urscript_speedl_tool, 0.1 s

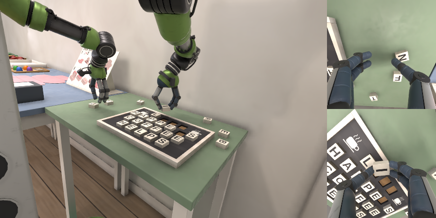R 29 226 706, 0 99 11, 91 -4 41, 31, tips 0 -24 145, 12 24 146, -12 24 146. L -269 231 750, 3 100 -2, -74 3 67, 44, tips 0 31 145, 12 -30 146, -12 -30 147. Base. Camera 296, 3 32 95, 100 -9 0

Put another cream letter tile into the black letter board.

speedl(in_tool([-0.054, -0.045, 0.009, -0.09, 0.03, -0.96]), a=5) # right
rq_move(223) # right
set_thumb([0.000, -0.011, 0.000]) # right
set_index([0.000, 0.000, 0.000]) # right
set_middle([0.000, 0.000, 0.000]) # right
speedl(in_tool([-0.045, 0.119, 0.034, -0.07, -0.04, -0.86]), a=5) # left
rq_move(166) # left
set_thumb([0.000, 0.000, 0.000]) # left
set_index([0.000, 0.000, 0.000]) # left
set_middle([0.000, 0.000, 0.000]) # left
set_base([0.000, 0.000, 0.00])
